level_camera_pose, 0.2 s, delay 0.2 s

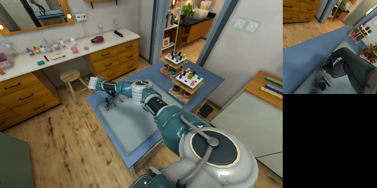R -220 639 552, 0 100 0, 54 0 84, 10, tips 16 35 123, 24 57 124, 6 63 125, -10 40 62, -21 40 56. Base. Head -39 48. Camera 712, 1 76 65, 100 -2 0
R445660388500600500554500584010t500500500i500500500m500500500r500500500l500500500 B500500500 E500500

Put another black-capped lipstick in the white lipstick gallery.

R454648389500600500559500581000t500511496i499497499m500492497r500501496l500500497
